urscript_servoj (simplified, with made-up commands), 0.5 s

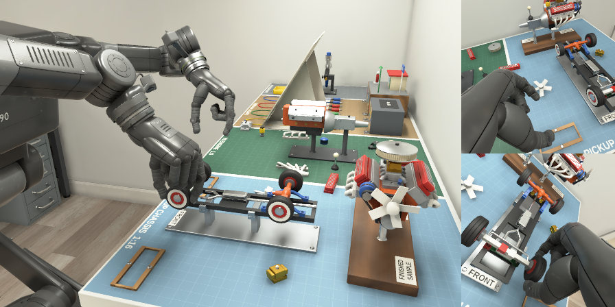R joints 122 35 -112 114 -116 68 -95, 529 -104 869, 0 -2 -100, 100 2 0, 25, tips 15 19 124, 14 72 126, 6 45 63, -10 43 56, -22 42 51. L joints 83 55 -64 122 64 -67 77, 508 120 911, 0 -48 -88, -100 -1 0, 34, tips 15 -13 124, 15 -81 126, 6 -44 74, -10 -40 66, -22 -39 60. Torso joints 175. Base. Camera 790 -640 1181, -28 88 -38, 96 29 -2
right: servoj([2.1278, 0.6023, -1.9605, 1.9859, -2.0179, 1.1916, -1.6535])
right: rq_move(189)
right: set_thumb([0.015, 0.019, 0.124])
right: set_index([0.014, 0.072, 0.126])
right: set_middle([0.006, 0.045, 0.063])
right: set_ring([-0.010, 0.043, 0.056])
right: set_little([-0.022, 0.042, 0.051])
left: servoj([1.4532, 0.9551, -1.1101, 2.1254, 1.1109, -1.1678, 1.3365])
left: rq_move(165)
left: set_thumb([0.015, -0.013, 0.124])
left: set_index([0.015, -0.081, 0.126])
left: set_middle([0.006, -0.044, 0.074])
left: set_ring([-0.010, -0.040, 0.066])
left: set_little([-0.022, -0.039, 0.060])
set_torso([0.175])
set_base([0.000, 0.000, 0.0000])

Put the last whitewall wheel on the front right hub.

right: servoj([2.1265, 0.5964, -1.9586, 1.9835, -2.0177, 1.1928, -1.6508])
right: rq_move(180)
right: set_thumb([0.014, 0.016, 0.124])
right: set_index([0.014, 0.074, 0.126])
right: set_middle([0.006, 0.045, 0.062])
right: set_ring([-0.010, 0.043, 0.055])
left: set_middle([0.006, -0.043, 0.074])
left: set_ring([-0.010, -0.041, 0.065])
left: set_little([-0.021, -0.039, 0.059])
set_base([0.000, 0.000, 0.0004])
